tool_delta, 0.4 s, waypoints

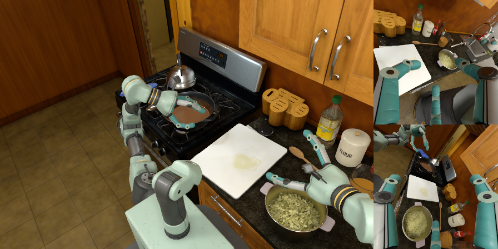R 235 596 506, -30 30 90, 93 -13 35, 142, tips 0 -82 147, 71 41 147, -71 41 147. L -29 668 830, 86 50 -7, 38 -73 -56, 74, tips 0 51 147, 36 -21 146, -36 -21 146. Camera 1061, -6 65 76, 100 9 0

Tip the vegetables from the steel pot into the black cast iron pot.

R500501500500500500500 L492508591520491421510t500499499i507496501m493496501
